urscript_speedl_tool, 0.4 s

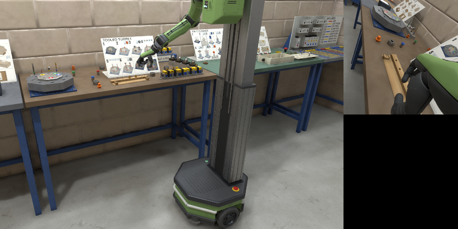R -173 501 1885, -8 100 -1, -99 -7 15, 16, tips 17 26 107, 17 69 108, 6 44 74, -10 40 66. Base. Camera 1472, 1 41 91, 100 -3 0

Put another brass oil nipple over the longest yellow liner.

speedl(in_tool([-0.005, -0.002, -0.003, -0.01, 0.01, 0.00]), a=5)
rq_move(214)
set_thumb([0.000, 0.000, 0.000])
set_index([0.000, 0.000, 0.000])
set_middle([0.000, 0.000, 0.000])
set_ring([0.000, 0.000, 0.000])
set_base([0.022, 0.000, 0.027])
